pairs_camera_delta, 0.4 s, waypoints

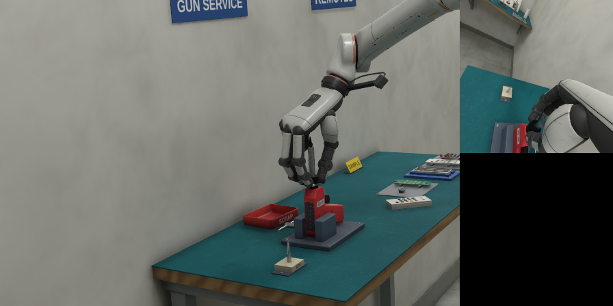R 182 52 1592, 6 98 21, -89 15 -43, 17, tips 21 47 175, 33 86 177, 8 86 176, -14 61 79, -31 60 72. Base. Camera 1305, -7 -98 -20

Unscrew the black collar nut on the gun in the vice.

position x=-2 y=+0 z=+0 rotation rx=-3.3 ry=-37.2 rz=-8.2 grip=-15 thumb thumb_x=+4 thumb_y=+41 thumb_z=-18 index index_x=-2 index_y=-18 index_z=-7 middle middle_x=-1 middle_y=-18 middle_z=-8 ring ring_x=+0 ring_y=+0 ring_z=+0 little little_x=+1 little_y=-1 little_z=+0 | base forward=+0 left=+0 turn_left=+0.0
